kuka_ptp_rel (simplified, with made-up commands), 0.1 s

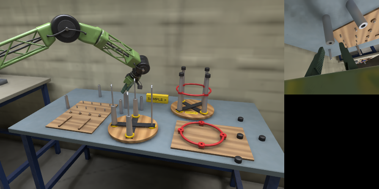R joints -9 65 60 31 78 -134, 1003 270 114, -38 45 -81, -76 -65 0, 44. Torso joints 655. Base. Camera 739 -944 584, 28 88 -37, 95 -31 -2

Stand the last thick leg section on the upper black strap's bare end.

PTP_REL {A1 0.03, A2 0.54, A3 0.22, A4 0.26, A5 -0.69, A6 -0.60}
